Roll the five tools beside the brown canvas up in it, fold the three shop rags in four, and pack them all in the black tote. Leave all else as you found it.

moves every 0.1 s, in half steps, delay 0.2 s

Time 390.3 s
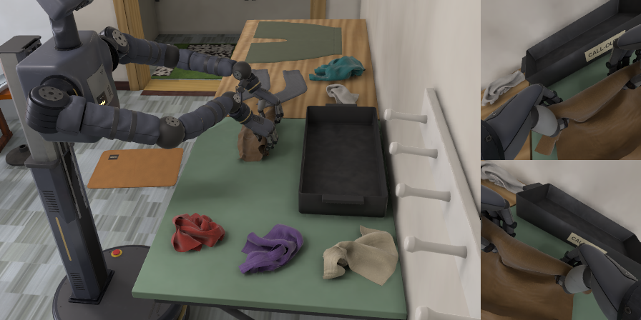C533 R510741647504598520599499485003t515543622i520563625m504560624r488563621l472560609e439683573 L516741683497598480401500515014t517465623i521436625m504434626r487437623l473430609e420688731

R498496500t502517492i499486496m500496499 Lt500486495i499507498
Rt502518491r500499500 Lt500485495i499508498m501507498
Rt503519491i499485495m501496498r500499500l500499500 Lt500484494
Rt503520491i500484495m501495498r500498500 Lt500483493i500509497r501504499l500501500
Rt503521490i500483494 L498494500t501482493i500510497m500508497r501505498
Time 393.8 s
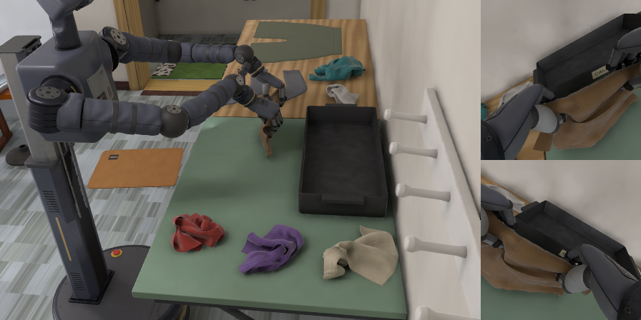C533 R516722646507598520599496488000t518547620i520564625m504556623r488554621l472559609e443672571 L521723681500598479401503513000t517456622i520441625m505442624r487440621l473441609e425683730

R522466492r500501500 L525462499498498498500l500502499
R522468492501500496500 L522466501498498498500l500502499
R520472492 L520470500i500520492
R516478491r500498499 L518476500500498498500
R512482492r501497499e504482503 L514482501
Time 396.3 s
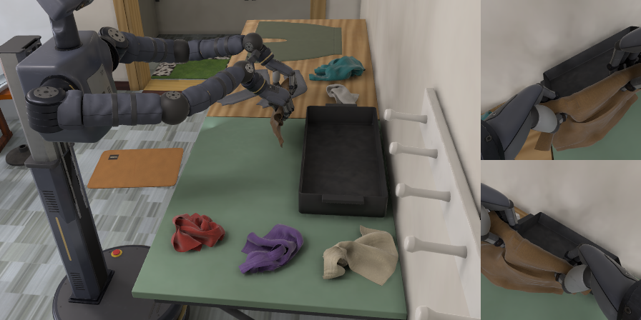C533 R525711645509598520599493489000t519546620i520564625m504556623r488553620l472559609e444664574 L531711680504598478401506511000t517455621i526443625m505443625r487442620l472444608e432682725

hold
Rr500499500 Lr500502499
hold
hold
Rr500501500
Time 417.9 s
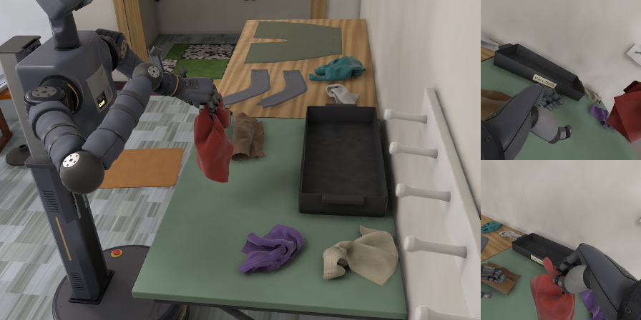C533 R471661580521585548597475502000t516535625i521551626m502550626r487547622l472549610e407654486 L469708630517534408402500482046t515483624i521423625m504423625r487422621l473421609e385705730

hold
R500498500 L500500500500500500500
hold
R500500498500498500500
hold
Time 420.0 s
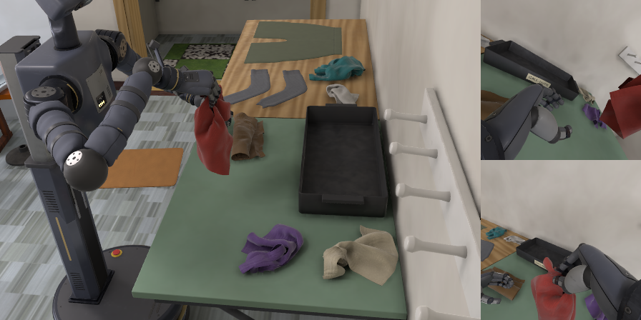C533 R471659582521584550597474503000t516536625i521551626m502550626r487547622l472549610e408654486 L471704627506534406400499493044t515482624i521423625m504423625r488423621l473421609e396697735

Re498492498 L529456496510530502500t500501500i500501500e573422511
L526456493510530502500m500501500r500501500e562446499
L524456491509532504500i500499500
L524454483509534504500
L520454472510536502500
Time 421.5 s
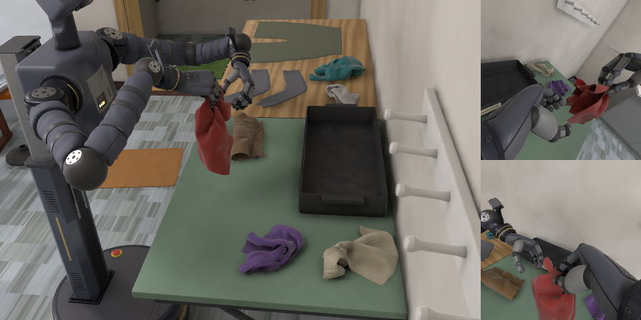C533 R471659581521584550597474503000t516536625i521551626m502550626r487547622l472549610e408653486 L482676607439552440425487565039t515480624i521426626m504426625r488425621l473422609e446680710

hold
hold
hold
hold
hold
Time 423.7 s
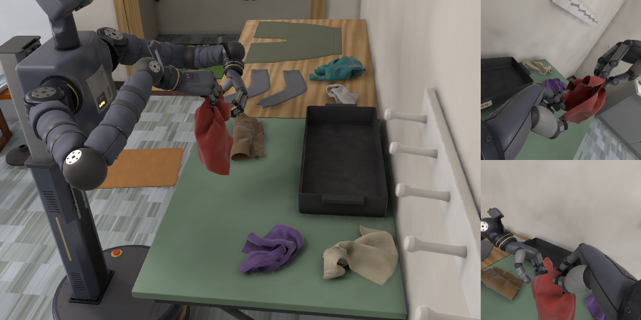C533 R471659582521584550597474503000t516536625i521551626m502550626r487547622l472549610e408653486 L476681601439552440425488565020t515468623i521435625m504432625r488434621l472431609e445683709

L496502497t500501500i500501500m500502500r500500501l501500500
Lt500494499i500503500m500502500r500503500l500503500
L500500500t501488496i500506498m500504499r500503500
Lt499503501i500498500m500501500r500499500l500498500
Lt499508502r500497500l500497500
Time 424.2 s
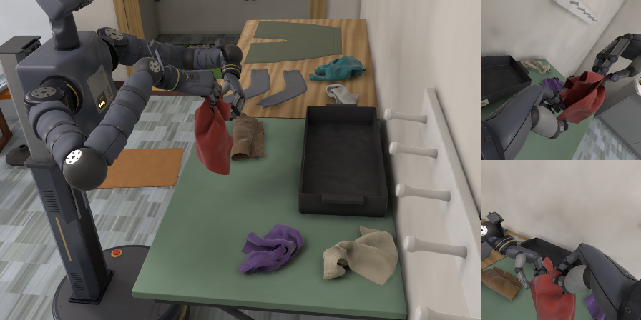C533 R471659582521584550597474503000t516536625i521551626m502550626r487547622l472549610e408653486 L474683600439552440425488565016t516467623i521437625m504435625r488436622l473435609e445684709

Lt499508503i500497502m500500501r500502500l500502500
Lt500498501i500502501m500504501r500505500l500505500
Li500504500r500505500l500505500
Lt500495500i500506500m500505500r500506500l500505500
Lt500495500i500506500m500506500r500505500l500505500
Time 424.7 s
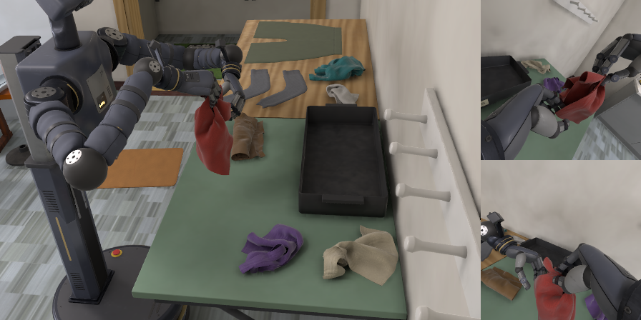C533 R471659582521584551597474503000t516536625i521551626m502550626r487547622l472549610e408653486 L475682600439552440425488565018t515469624i521436626m504437626r488438622l473436609e445684709

Lt500496500i500505500m500506500r500506500l500505500
Lt500496500i500506500m500506500r500506500l500505500
Lt500496500i500506500m500506499r500506500l500505500
Lt500495500i500506499m500506499r500506500l500505500
Lt500495500i500507499m500506500l500505500
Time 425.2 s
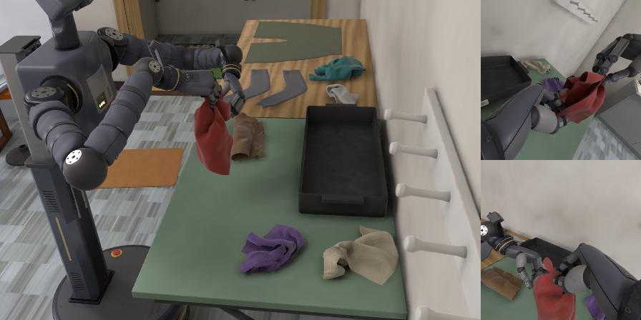C533 R471659582521584551597474503000t516536625i521552626m502550626r487547622l472549610e408653486 L475682600439552440425488565002t515462624i521444626m504446626r487447622l473444609e445684709

Lt500493499l500504500
Li500504499m500501499
Lt502477491i499512495m500506496
Lt504464482i498520491m501510494
Lt505458476i497524488m501511493
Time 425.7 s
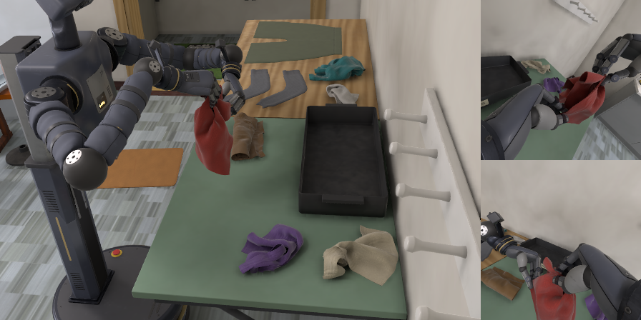C533 R471659582521584550597474503000t516536625i521552626m502550626r487547622l472549610e408653486 L475682600439552440425488565000t515461626i522448626m504450626r487453622l472451609e445684709

Lm501510494
hold
hold
hold
Lt506464479
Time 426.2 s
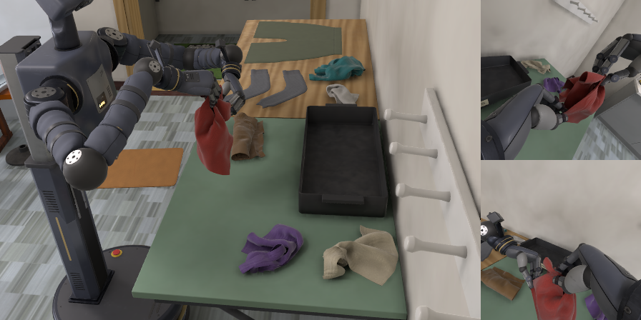C533 R471659582521584550597474503000t516536625i521552626m502550626r487547622l472549610e408653486 L475682600439552440425488565000t514457624i521448626m504453625r487453622l472451609e445684709

Lt506466480
hold
hold
hold
hold
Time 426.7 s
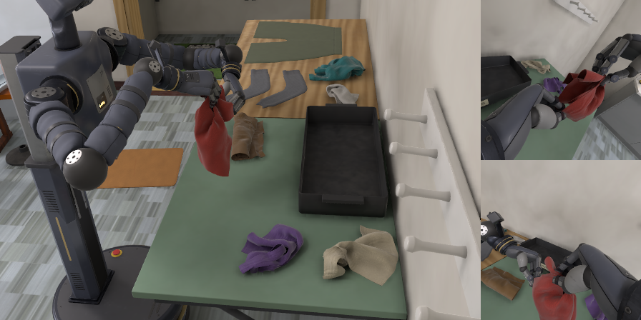C533 R471659582521584550597474503000t516536625i521552626m502550626r487547622l472549610e408653486 L475682600439552440425488565000t514453623i522447626m503452625r487453622l472451609e445684709

hold
hold
hold
hold
hold
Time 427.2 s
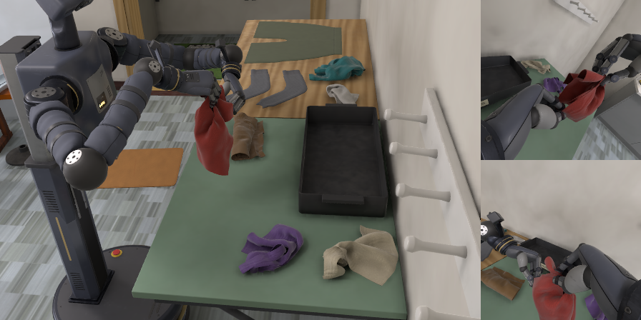C533 R471659582521584550597474503000t516536625i521552626m502550626r487547622l472549610e408653486 L475682600439552440425488565000t514453623i522447626m503452625r487453622l472451609e445684709

hold
hold
hold
hold
hold
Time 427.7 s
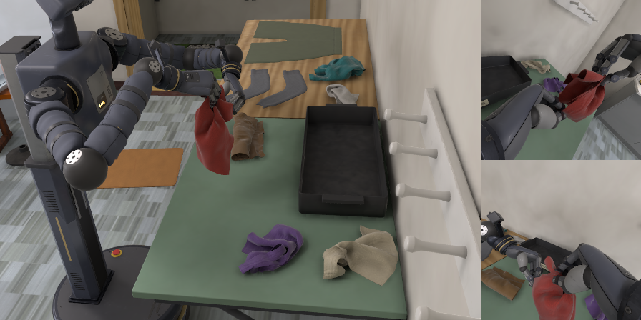C533 R471659582521584550597474503000t516536625i521552626m502550626r487547622l472549610e408653486 L475682600439552440425488565000t514453623i522447626m503452625r487453622l472451609e445684709

hold
hold
hold
hold
hold
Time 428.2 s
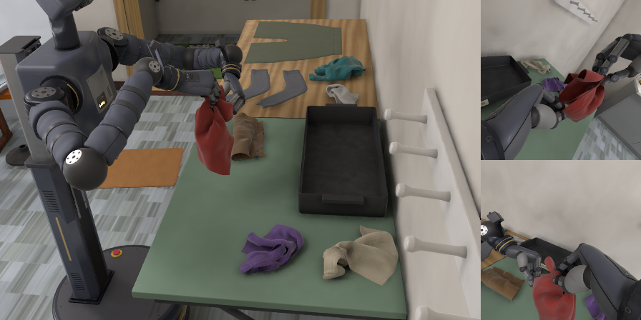C533 R471659582521584550597474503000t516536625i521552626m502550626r487547622l472549610e408653486 L475682600439552440425488565000t514453623i522447626m503452625r487453622l472451609e445684709

hold
hold
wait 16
R498506498504502503500 L499490506503496495500
R498516498507504504500 L500478510507490487500
R499524496513506505500 L497468514508484481500e496466528
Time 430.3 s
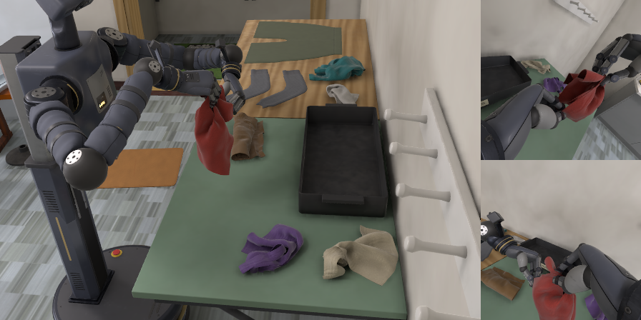C533 R471659581521583551597475502000t516536625i521552626m502550626r487547622l472549610e407654486 L475682600441553440424488564000t514453623i522447626m503452625r487453622l472451609e445683710

R499530496515506507500 L495462513508482479500e496462530
R497534495515508507500 L497460514509480477500e497464526
R497534493515510507500 L499462514508480479500e497464522
R499532494513510507500 L498466512510482482500e501468515
R499528494511510506500 L498470510510484484500
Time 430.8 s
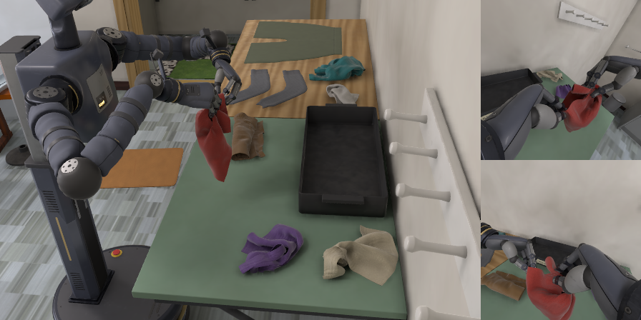C533 R471666581520578559598480493000t516536625i521552626m502550626r487547622l472549610e404658484 L475674604461566436414498551000t514453623i522447626m503452625r487453622l473451609e445675715

R499524496509508506500 L497476505507486485500
R499518496507506504500 L499482504504490489500
L499490504501494494500
hold
hold
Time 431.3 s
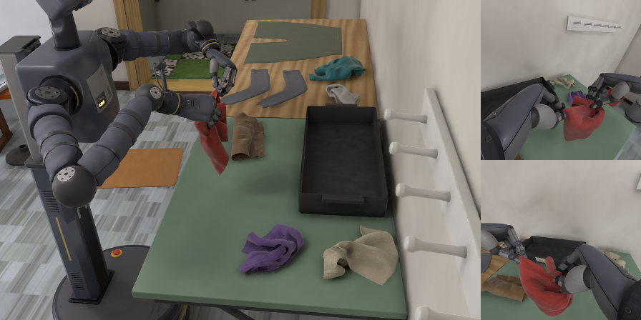C533 R471672579521573565598486485000t516536625i521552626m502550626r487547622l472549610e400663483 L475667606478574437409507540000t514453623i522446626m503453624r487453622l473451609e445669717

hold
hold
R500502500t504539480i497477489m503489494r500501500l500501500 L500496498
R500502498502500500500t502527489i498486494m503494496r500503500l500504500 L500494500502498498500
R501504496504500501500t500504498i500506500m502508499r499515502l498513501 L498490500503496496500
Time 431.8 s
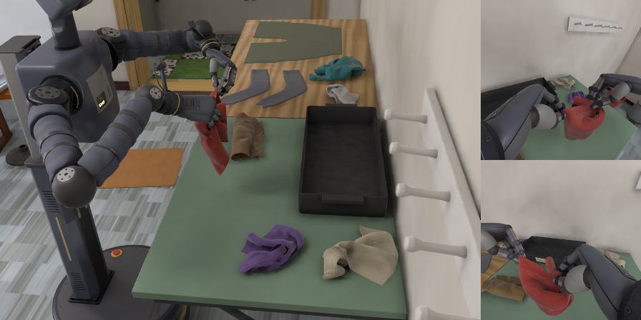C533 R471672579521573565598486485000t516536625i521552626m501550626r487547622l472549610e400663483 L475667606478574437409507540000t514453623i522446626m503453624r487453622l473451609e445669717

R498506491506500501500t500503500i500503500m502505500r500509501l500504499 L498486500501496496500
R494508482510502502500t500493500i502511499m502513500r501508499l501512499 L500482500501496494500
R490508471512506501500t499495500i501505498m501506500r501501498l501504499 L498480500503494495500
R485508462512508501500t499489499i500511498m501510499r500508499l500510500 L496478499503494495500
R484510460514508501500t500497500i500502500m500501500r500505500l500503500 L496478499503494495500
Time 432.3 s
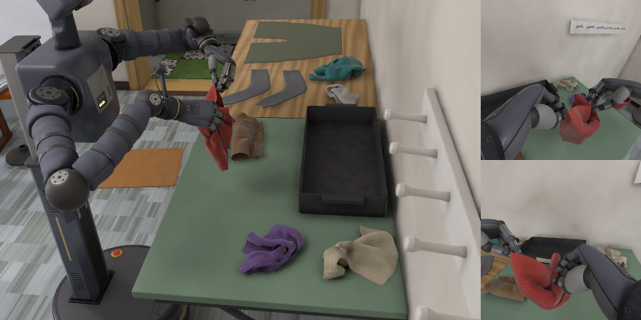C533 R470674577521570569598488483011t515534625i521560626m504561626r488559622l472561609e396664481 L475664606483576437407510537000t514453623i522446627m503453624r487453622l473451609e446667717

R484512460514506503500t500491500i500508501m500508500r500510500l500510500 L498478500503494495500
R483512464512506502500t500491500i500509501m500509500r500510500l500511500 L500480500501494494500
R484514468512508501500r500509500 L500482500501496496500
R485516472513508499500t500498500i500501500m500501500r500502500l500501500 L498482500503496496500
R487518473513508497500t500498500i500501500m500502500r500502500l500502500 L498480500503496496500
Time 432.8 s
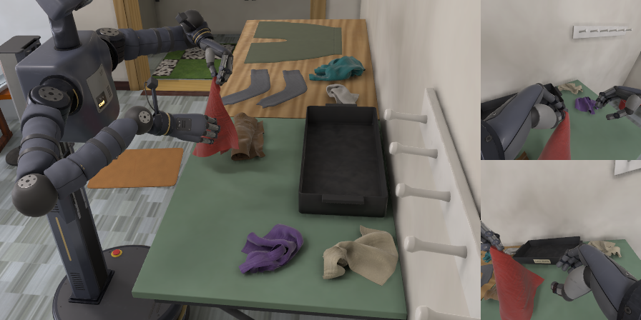C533 R466677566526560575596492474037t515521624i521573626m504573625r488573622l472576609e377662476 L475658606491578438406514532000t515452623i522446627m503454624r487453622l473451609e449663714

R487522473513508499500r500502500 L498482500503496496500
R487524475515508499500l500502500 L498482498503496496500
R487526477515508499500t500498500i500501500 L498484498503496496500
R486528479513508499500t500499500 L500484498503496496500
R486530479513510499500 L500484500503496496500
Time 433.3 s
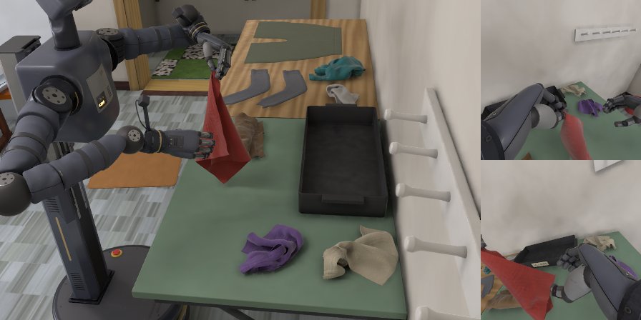C533 R463682560532551580594494466040t515519624i521574626m504575625r488575622l472577609e367659474 L475654605495580440406516529000t515452623i522446627m503454624r487453622l473451609e450660713

R486532479513510499500 L498484498
R486532481513508499500t500499500i500501500m500501500r500501500l500501500 L498484498503496496500
R486534481513508499500 L498484498503496496500
R487534485513508499500 L498486498501496496500
R489524492509504498500 L498490498
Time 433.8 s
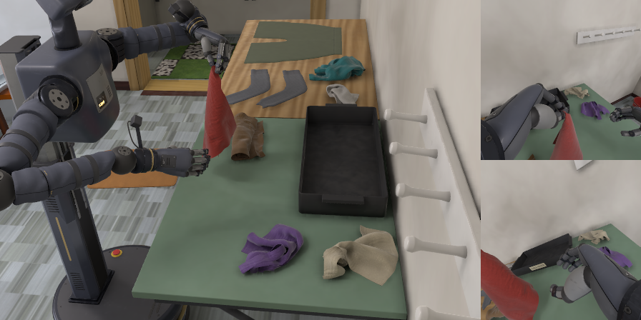C533 R460690554539541583591497458042t515518624i521575626m504576625r488576622l472578609e359656474 L475649605500581442405518526000t515452623i522446627m503454624r487453622l473451609e452656710

R495514497504502499500
R498510498502502498500 L500496500502498500500
R498508498502502498500
R496508497504502499500 L500496500
R496506497 L500496500500500498500
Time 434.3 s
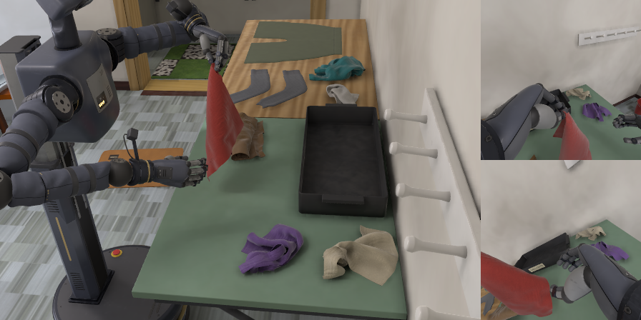C533 R458695552543535583589498455043t515518624i521576626m504576625r488576622l472578609e358657474 L475647605502582443405519524000t515452623i522446627m503454624r487453622l473451609e454655708

R497504495504502499500 L500492500
R495508495e500500500 Le502494498
R493514494504502499500 L498494500500498498500
R493516496505502497500e504500499 L498494500e502492498
Re502496500 Le500494500
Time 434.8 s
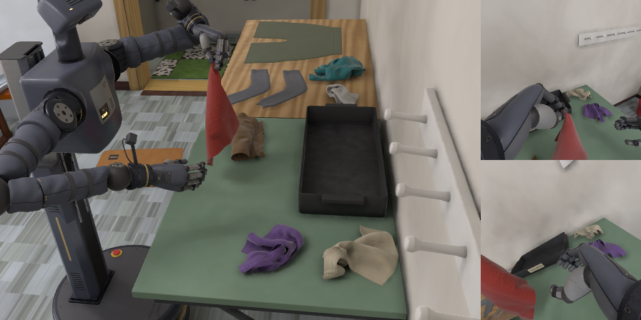C533 R457697551544533583588500453043t515518624i521576626m504576625r488576622l472578609e355661474 L475646604504582443405521524000t515452623i522446627m503454624r487453622l473451609e455656706

hold
Re479534514 Le492474519
R500502500
hold
hold
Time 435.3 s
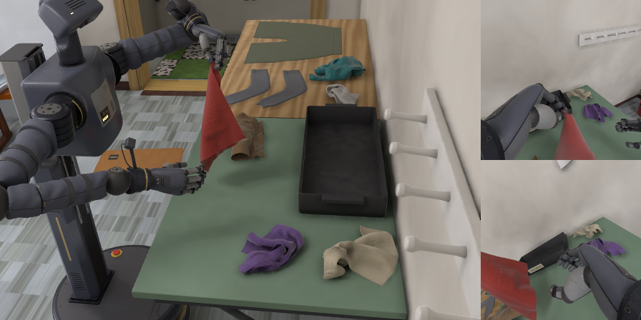C533 R457699551545531584588500453043t515518624i521576626m504576625r488576622l472578609e353665475 L475646604504582443405521523000t515452623i522446627m503454624r487453622l473451609e454654707

hold
hold
hold
hold
hold
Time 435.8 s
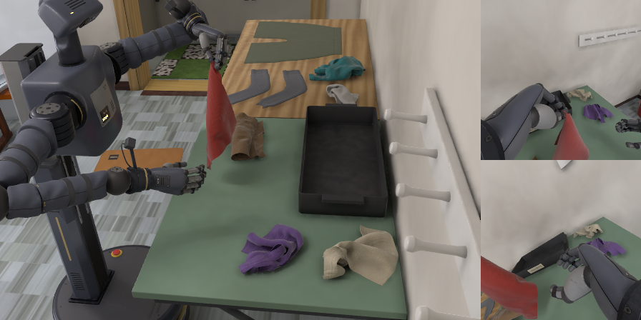C533 R457699551545532584588500453043t515518624i521576626m504576625r488576622l472578609e353665475 L475646604504582443405521524000t515452623i522446627m503454624r487453622l473451609e453653708

hold
hold
hold
hold
hold
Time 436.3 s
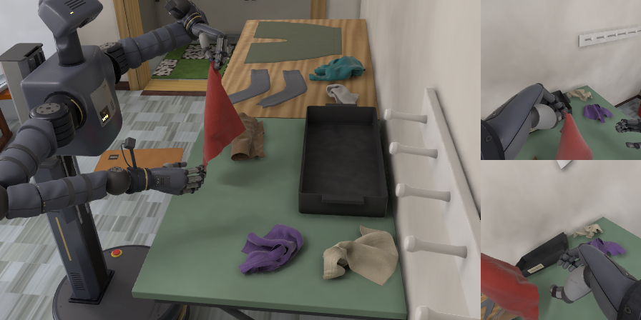C533 R457699551545532584588500453043t515518624i521576626m504576625r488576622l472578609e353665475 L475646604504582443405521524000t515452623i522446627m503454624r487453622l473451609e453653708

hold
hold
hold
hold
hold
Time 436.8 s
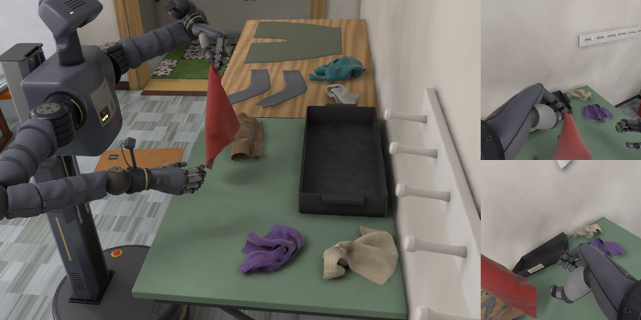C533 R456699551545532584588500453043t515518624i521576626m504576625r488576622l472578609e353665475 L475646604504582443405521524000t515452623i522446627m503454624r487453622l473451609e453653708

hold
hold
hold
hold
hold
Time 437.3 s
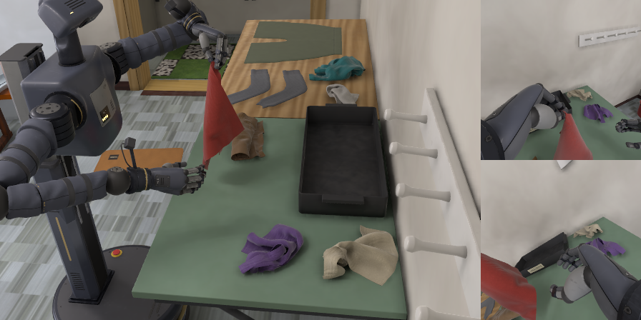C533 R456699551545532584588500453043t515518624i521576626m504576625r488576622l472578609e353665475 L475646604504582443405521524000t515452623i522446627m503454624r487453622l473451609e453653708

hold
hold
hold
hold
hold
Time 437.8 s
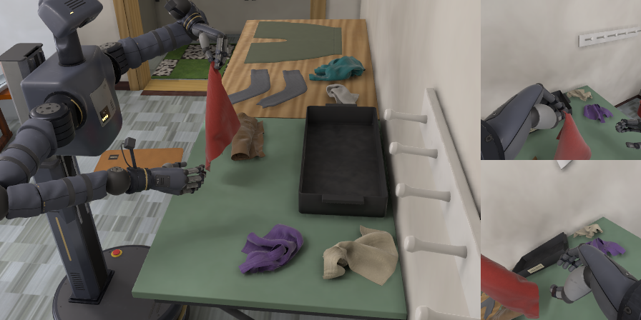C533 R456699551545532584588500453043t515518624i521576626m504576625r488576622l472578609e353665475 L475646604504582443405521524000t515452623i522446627m503454624r487453622l473451609e453653708

hold
hold
hold
hold
hold
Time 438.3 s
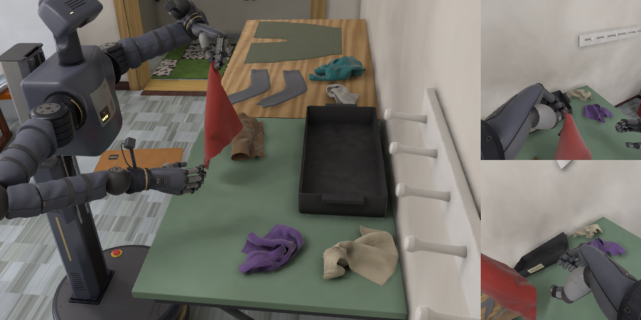C533 R456699551545532584588500453043t515518624i521576626m504576625r488576622l472578609e353665475 L475646604504582443405521524000t515452623i522446627m503454624r487453622l473451609e453653708

hold
hold
hold
hold
hold
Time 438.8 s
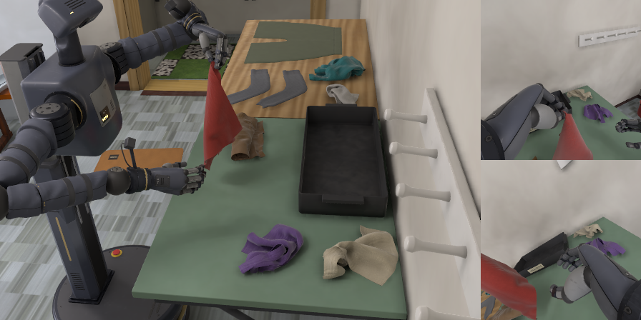C533 R456699551545532584588500453043t515518624i521576626m504576625r488576622l472578609e353665475 L475646604504582443405521524000t515452623i522446627m503454624r487453622l473451609e453653708

hold
hold
hold
hold
hold
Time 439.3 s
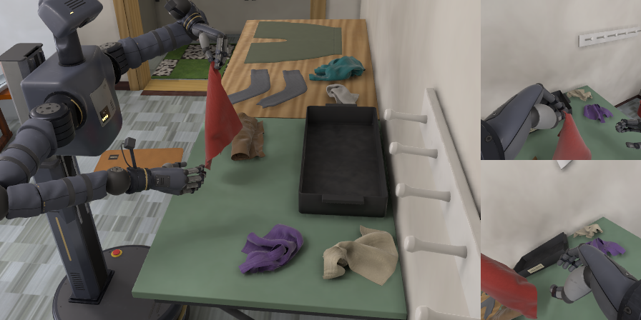C533 R456699551545532584588500453043t515518624i521576626m504576625r488576622l472578609e353665475 L475646604504582443405521524000t515452623i522446627m503454624r487453622l473451609e453653708

hold
hold
hold
hold
hold
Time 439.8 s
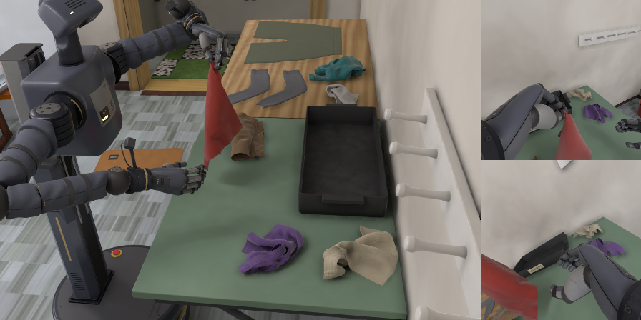C533 R456699551545532584588500453043t515518624i521576626m504576625r488576622l472578609e353665475 L475646604504582443405521524000t515452623i522446627m503454624r487453622l473451609e453653708

hold
hold
hold
hold
L500500500505506497500
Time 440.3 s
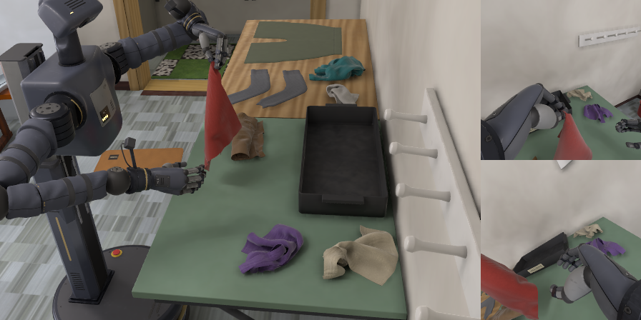C533 R456699551545532584588500453043t515518624i521576626m504576625r488576622l472578609e353665475 L475646604504582443405521524000t515452623i522446627m503454624r487453622l473451609e453653708

L500500500509514494500
L500500500512520492500
L500500500514526491500
L500500500517528489500
L502502502517528489500
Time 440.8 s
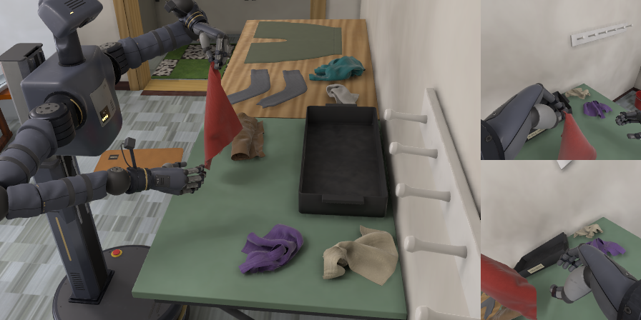C533 R456699551545531584588500453043t515518624i521576626m504576625r488576622l472578609e353665475 L475646604502586449409523536000t515452623i522446627m503453624r487453622l473451609e453653708

L500502500517526489500
L500500500517526489500
L500500500517528489500
L500500500517528489500
L500500500517528489500
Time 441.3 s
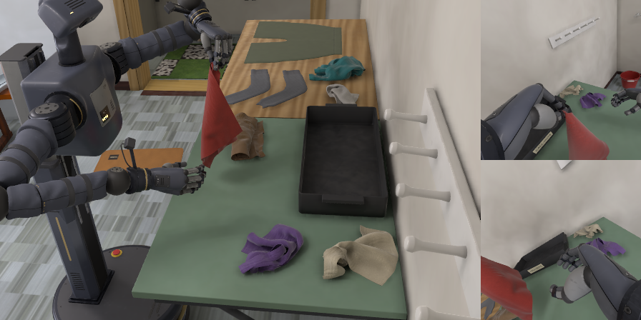C533 R456699551545531584588500453043t515518624i521576626m504576625r488576622l472578609e353665475 L475647605499593464426524564000t514451622i522446627m503453624r487453622l473451609e454652706

L500500500517528487500
L498502500512528484500
L498502502508526483500
L499502504506526483500
L500500502504528480500
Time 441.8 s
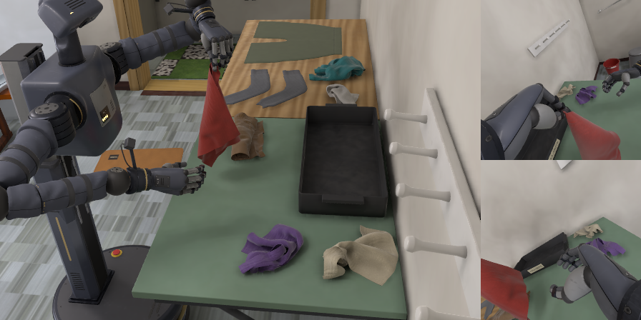C533 R456699551545531584588500453043t515518624i521576626m504576625r488576622l472578609e353665475 L475648605503597476446522581000t514451622i522446627m503453624r487453622l473451609e455652703

L498502502504528480500
L498502502504528482500
L498502502504528482500
L498502502504528480500e499506504
L498502502504528480500
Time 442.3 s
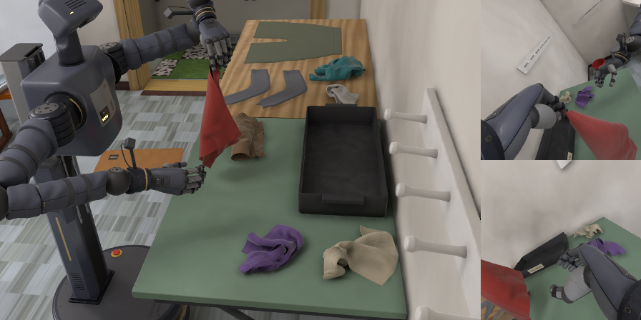C533 R456699551545531584588500453043t515518624i521576626m504576625r488576622l472578609e353665475 L475648606514596477473526593000t514451622i522446627m503454624r487453622l473451609e456655703

L498500502504528482500
L498502502504528482500
L500502502504528480500
L500502502504526482500
L498502502503522484500
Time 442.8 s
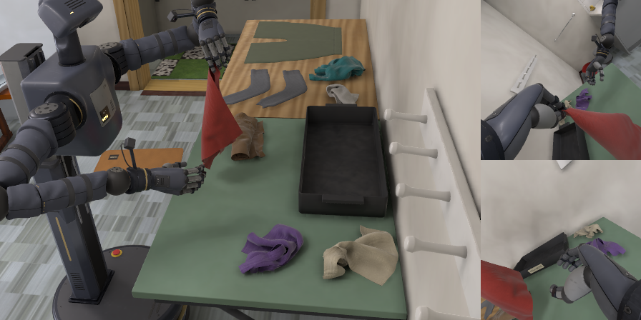C533 R457699551545531584588500453043t515518624i521576626m504576625r488576622l472578609e353665475 L475648606526593476506524597000t514451622i522445627m503453624r487453622l473451609e456657703

L498502502502518488500
L498500502502514492500
L500500502501508496500
hold
hold
